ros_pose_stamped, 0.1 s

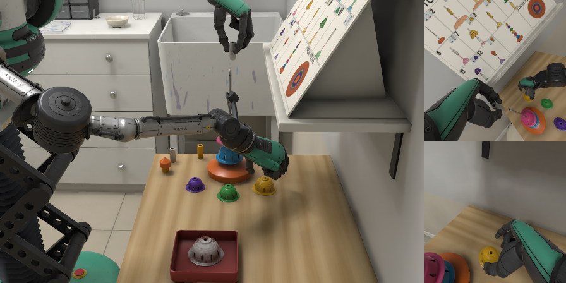R 679 -76 57, 1 43 -90, 100 -1 0, 39, tips 15 10 124, 15 84 125, 6 44 74, -10 40 66, -22 39 60. L 593 17 339, 1 0 -100, -96 27 -1, 8, tips 15 -34 124, 24 -57 126, 7 -58 125, -10 -43 56, -22 -42 51. Base. Camera 590 -1102 653, -4 89 -45, 100 4 -1
right_pose: {position: {x: 0.6785, y: -0.0758, z: 0.0568}, orientation: {x: -0.693, y: -0.686, z: -0.158, w: 0.155}}
right_gripper: {position: 0.0391}
right_thumb: {thumb_x: 0.0148, thumb_y: 0.0097, thumb_z: 0.1243}
right_index: {index_x: 0.0149, index_y: 0.0840, index_z: 0.1255}
right_middle: {middle_x: 0.0062, middle_y: 0.0436, middle_z: 0.0740}
right_ring: {ring_x: -0.0097, ring_y: 0.0399, ring_z: 0.0659}
right_little: {little_x: -0.0216, little_y: 0.0390, little_z: 0.0598}
left_pose: {position: {x: 0.5927, y: 0.0171, z: 0.3389}, orientation: {x: -0.603, y: 0.798, z: -0.001, w: 0.004}}
left_gripper: {position: 0.0079}
left_thumb: {thumb_x: 0.0146, thumb_y: -0.0343, thumb_z: 0.1240}
left_index: {index_x: 0.0237, index_y: -0.0569, index_z: 0.1257}
left_middle: {middle_x: 0.0066, middle_y: -0.0576, middle_z: 0.1247}
left_ring: {ring_x: -0.0098, ring_y: -0.0425, ring_z: 0.0559}
left_little: {little_x: -0.0219, little_y: -0.0416, little_z: 0.0510}
base: {forward: 0.0000, left: 0.0000, turn_left: 0.000}

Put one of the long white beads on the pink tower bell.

right_pose: {position: {x: 0.6786, y: -0.0754, z: 0.0567}, orientation: {x: -0.693, y: -0.686, z: -0.158, w: 0.155}}
right_gripper: {position: 0.0395}
right_thumb: {thumb_x: 0.0148, thumb_y: 0.0093, thumb_z: 0.1243}
right_index: {index_x: 0.0149, index_y: 0.0842, index_z: 0.1255}
right_middle: {middle_x: 0.0062, middle_y: 0.0436, middle_z: 0.0741}
right_ring: {ring_x: -0.0098, ring_y: 0.0402, ring_z: 0.0662}
right_little: {little_x: -0.0215, little_y: 0.0390, little_z: 0.0598}
left_pose: {position: {x: 0.5871, y: 0.0087, z: 0.3325}, orientation: {x: -0.606, y: 0.796, z: -0.001, w: 0.004}}
left_gripper: {position: 0.0000}
left_thumb: {thumb_x: 0.0157, thumb_y: -0.0450, thumb_z: 0.1210}
left_index: {index_x: 0.0230, index_y: -0.0507, index_z: 0.1237}
left_middle: {middle_x: 0.0061, middle_y: -0.0536, middle_z: 0.1230}
left_ring: {ring_x: -0.0099, ring_y: -0.0419, ring_z: 0.0560}
left_little: {little_x: -0.0213, little_y: -0.0408, little_z: 0.0517}
base: {forward: 0.0000, left: 0.0001, turn_left: 0.000}
